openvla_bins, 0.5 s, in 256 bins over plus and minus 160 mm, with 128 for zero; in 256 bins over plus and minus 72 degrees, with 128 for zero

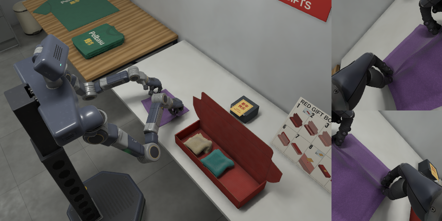R 53 8 1801, 8 66 74, 70 -56 43, 5, tips 15 33 125, 24 52 125, 6 55 125, -10 40 66, -21 39 59. L -58 -104 1913, 8 67 74, -90 36 -23, 5, tips 15 -33 126, 25 -51 126, 6 -55 126, -10 -40 66, -22 -39 60. Base. Camera 1382, -7 -67 -74

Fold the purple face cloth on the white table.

135 71 77 132 131 125 0 128 135 128 128 126 128 128 123 128 128 128 128 128 128 128 134 71 77 131 132 124 0 129 122 126 126 131 127 128 131 126 128 128 127 128 128 128 128 128 128
